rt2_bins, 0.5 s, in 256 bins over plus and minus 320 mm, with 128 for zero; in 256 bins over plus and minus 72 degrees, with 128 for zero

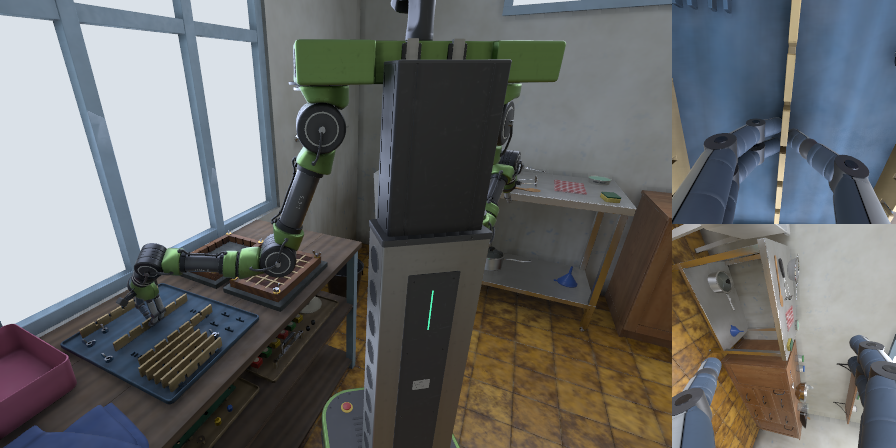R 432 -608 307, 65 -71 -28, 19 -21 96, 126, tips 0 -75 146, 12 74 147, -12 74 147. L 139 753 30, 0 0 -100, 56 83 0, 1, tips 0 10 145, 12 -9 146, -12 -8 147. Base. Camera -791 317 721, 91 -14 -40, -15 -99 -1

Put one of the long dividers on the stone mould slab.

0 128 128 128 128 128 128 0 128 128 128 128 128 128 128 128 128 128 128 131 128 128 128 255 128 128 128 128 128 128 128 128 128 128 128 128
